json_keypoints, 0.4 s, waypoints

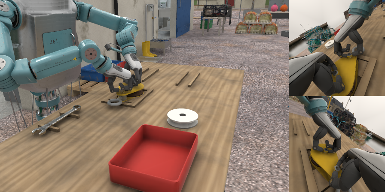R 532 -131 898, -13 23 -97, 84 54 2, 8, tips 18 31 106, 18 63 108, 6 43 74. L 531 -54 897, -10 -24 -97, -90 44 -1, 9, tips 17 -30 106, 18 -64 107, 6 -44 74. Base. Camera 973 -935 1243, -37 85 -37, 92 39 -2
{"right": {"points": [547.1, -158.0, 1013.4, 520.4, -138.3, 897.3, 543.8, -123.3, 897.8], "thumb": [17.6, 30.5, 106.5], "index": [18.0, 63.4, 108.0], "middle": [6.0, 43.2, 74.3]}, "left": {"points": [543.4, -24.8, 1012.7, 518.3, -47.2, 896.6, 544.1, -59.8, 897.1], "thumb": [17.3, -29.9, 106.3], "index": [17.7, -63.8, 107.4], "middle": [6.2, -43.6, 74.2]}, "base": [0.0, 0.0, 0.000]}

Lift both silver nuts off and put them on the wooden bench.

{"right": {"points": [547.0, -158.0, 1013.3, 521.1, -137.7, 897.2, 542.7, -123.8, 897.7], "thumb": [17.9, 31.1, 106.5], "index": [18.1, 61.0, 107.4], "middle": [6.0, 43.2, 74.4]}, "left": {"points": [543.4, -24.8, 1012.7, 520.3, -48.2, 896.6, 542.1, -58.9, 897.0], "thumb": [17.3, -32.9, 106.3], "index": [17.8, -63.2, 107.6], "middle": [6.2, -43.6, 74.6]}}
